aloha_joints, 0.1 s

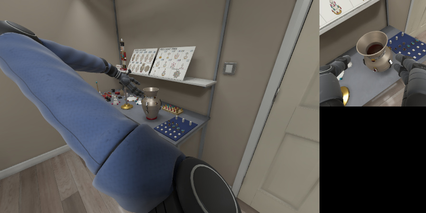R joints 120 5 106 84 6 52 19, 541 -968 1040, -54 -59 -60, -50 80 -33, 123, tips 0 -73 177, 15 72 179, -15 72 179. Torso joints 432. Base. Head -72 22. Camera 85 -93 1284, 28 -88 -38, -95 -31 0
[2.095, 0.081, 1.847, 1.461, 0.102, 0.912, 0.333, 0.81, 0.000, -0.073, 0.177, 0.015, 0.072, 0.179, -0.015, 0.072, 0.179, 0.432, 0.000, 0.000, 0.000, -1.259, 0.390]

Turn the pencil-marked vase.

[2.252, 0.087, 1.874, 1.539, 0.145, 0.794, 0.327, 0.92, 0.000, -0.082, 0.177, 0.015, 0.082, 0.178, -0.015, 0.082, 0.178, 0.431, 0.000, 0.000, 0.000, -1.258, 0.390]
